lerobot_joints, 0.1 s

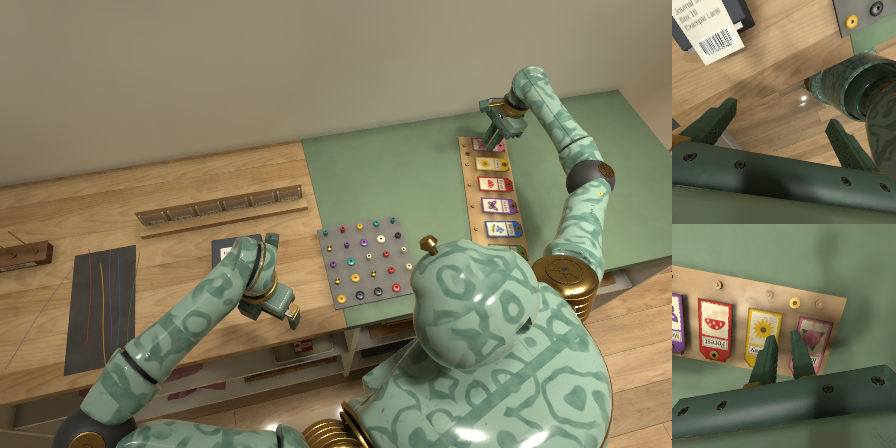R joints 82 68 -55 59 127 -120 -46, 526 -575 66, 3 17 -99, 97 -23 -1, 17. L joints 132 53 -98 129 -104 110 -21, 400 202 184, 0 -1 -100, -86 -50 0, 110. Torso joints 204. Base. Camera 117 253 964, 41 -30 -86, -56 -83 2
{"right_j1.pos": 81.8, "right_j2.pos": 68.2, "right_j3.pos": -55.4, "right_j4.pos": 59.5, "right_j5.pos": 126.7, "right_j6.pos": -120.0, "right_j7.pos": -46.5, "right_grip.pos": 15, "left_j1.pos": 132.4, "left_j2.pos": 53.1, "left_j3.pos": -97.8, "left_j4.pos": 129.0, "left_j5.pos": -103.7, "left_j6.pos": 110.4, "left_j7.pos": -20.5, "left_grip.pos": 100, "t1.pos": 204.4, "forward.pos": 0.0, "left.pos": 0.0, "turn_left.pos": 0.0}

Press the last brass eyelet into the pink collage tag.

{"right_j1.pos": 81.7, "right_j2.pos": 68.2, "right_j3.pos": -55.3, "right_j4.pos": 59.3, "right_j5.pos": 126.7, "right_j6.pos": -119.8, "right_j7.pos": -46.8, "right_grip.pos": 15, "left_j1.pos": 132.4, "left_j2.pos": 52.8, "left_j3.pos": -97.7, "left_j4.pos": 129.0, "left_j5.pos": -103.7, "left_j6.pos": 110.5, "left_j7.pos": -20.3, "left_grip.pos": 100, "t1.pos": 204.4, "forward.pos": 0.9, "left.pos": 3.8, "turn_left.pos": 2.8}
